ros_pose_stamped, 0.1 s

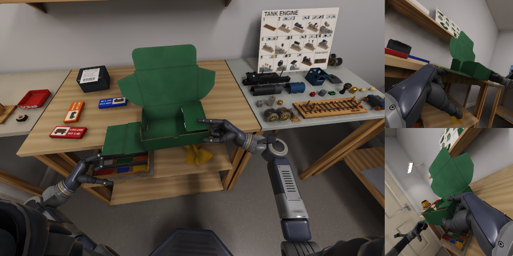R 441 -21 869, -31 94 -15, 88 34 34, 23, tips 17 36 125, 30 105 124, 6 43 75, -10 40 66, -21 39 60. L 350 321 778, 30 -92 -25, -81 -11 -57, 72, tips 15 12 123, 15 -105 124, 7 -44 74, -9 -40 66, -21 -39 59. Base. Camera 106 5 1312, 64 4 -77, 6 -100 0
right_pose: {position: {x: 0.4412, y: -0.0207, z: 0.8695}, orientation: {x: -0.333, y: -0.683, z: -0.467, w: 0.452}}
right_gripper: {position: 0.0230}
right_thumb: {thumb_x: 0.0172, thumb_y: 0.0361, thumb_z: 0.1248}
right_index: {index_x: 0.0298, index_y: 0.1052, index_z: 0.1244}
right_middle: {middle_x: 0.0060, middle_y: 0.0431, middle_z: 0.0747}
right_ring: {ring_x: -0.0102, ring_y: 0.0404, ring_z: 0.0660}
right_little: {little_x: -0.0213, little_y: 0.0393, little_z: 0.0597}
left_pose: {position: {x: 0.3502, y: 0.3210, z: 0.7785}, orientation: {x: 0.465, y: -0.642, z: 0.581, w: 0.187}}
left_gripper: {position: 0.0717}
left_thumb: {thumb_x: 0.0152, thumb_y: 0.0123, thumb_z: 0.1230}
left_index: {index_x: 0.0153, index_y: -0.1052, index_z: 0.1239}
left_middle: {middle_x: 0.0066, middle_y: -0.0435, middle_z: 0.0741}
left_ring: {ring_x: -0.0095, ring_y: -0.0403, ring_z: 0.0659}
left_little: {little_x: -0.0212, little_y: -0.0390, little_z: 0.0594}
base: {forward: 0.0000, left: 0.0000, turn_left: 0.000}

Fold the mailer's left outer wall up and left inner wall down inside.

right_pose: {position: {x: 0.4428, y: -0.0191, z: 0.8613}, orientation: {x: -0.344, y: -0.679, z: -0.456, w: 0.461}}
right_gripper: {position: 0.0204}
right_index: {index_x: 0.0217, index_y: 0.0994, index_z: 0.1263}
right_middle: {middle_x: 0.0060, middle_y: 0.0433, middle_z: 0.0747}
right_little: {little_x: -0.0210, little_y: 0.0393, little_z: 0.0597}
left_pose: {position: {x: 0.3516, y: 0.3182, z: 0.8118}, orientation: {x: 0.459, y: -0.654, z: 0.572, w: 0.184}}
left_gripper: {position: 0.0716}
left_thumb: {thumb_x: 0.0152, thumb_y: 0.0123, thumb_z: 0.1231}
left_index: {index_x: 0.0152, index_y: -0.1046, index_z: 0.1240}
left_middle: {middle_x: 0.0066, middle_y: -0.0435, middle_z: 0.0742}
left_ring: {ring_x: -0.0096, ring_y: -0.0398, ring_z: 0.0651}
left_little: {little_x: -0.0210, little_y: -0.0387, little_z: 0.0589}
base: {forward: -0.0001, left: 0.0000, turn_left: 0.000}
